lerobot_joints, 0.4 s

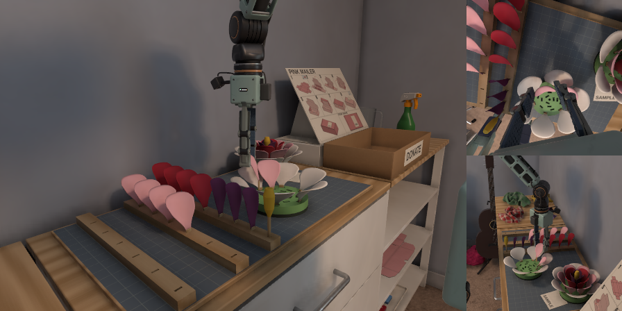R joints 14 41 -4 94 6 44 -51, 546 -148 933, 2 2 -100, 50 -86 -1, 50. Torso joints 415. Base. Camera 75 369 1108, 69 -68 -25, -71 -70 -3
{"j1.pos": 13.9, "j2.pos": 41.4, "j3.pos": -3.8, "j4.pos": 94.0, "j5.pos": 5.5, "j6.pos": 44.3, "j7.pos": -50.8, "grip.pos": 36, "t1.pos": 415.2, "forward.pos": 0.0, "left.pos": 0.0, "turn_left.pos": 0.0}

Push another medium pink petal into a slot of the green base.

{"j1.pos": 14.2, "j2.pos": 41.3, "j3.pos": -3.8, "j4.pos": 95.0, "j5.pos": 5.5, "j6.pos": 43.2, "j7.pos": -51.0, "grip.pos": 35, "t1.pos": 415.2, "forward.pos": -0.1, "left.pos": 0.0, "turn_left.pos": 0.0}
